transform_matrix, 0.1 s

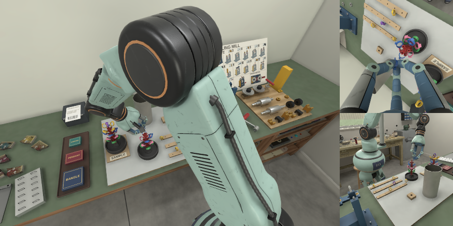R 467 13 183, 8 -45 -89, 30 86 -41, 0, tips 0 -7 146, 5 4 146, -6 4 146. Base. Camera 37 164 736, 56 -40 -73, -58 -82 0
matrix: -0.950 0.304 0.077 0.467 0.238 0.860 -0.452 0.013 -0.203 -0.411 -0.889 0.183; gripper: 0.000; thumb: 0.000 -0.007 0.146; index: 0.005 0.004 0.146; middle: -0.006 0.004 0.146
base: 0.000 0.000 0.000

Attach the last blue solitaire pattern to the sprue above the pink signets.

matrix: -0.972 0.233 0.040 0.460 0.164 0.785 -0.597 0.048 -0.171 -0.574 -0.801 0.165; thumb: 0.000 0.000 0.142; index: -0.003 -0.002 0.140; middle: 0.003 -0.001 0.140
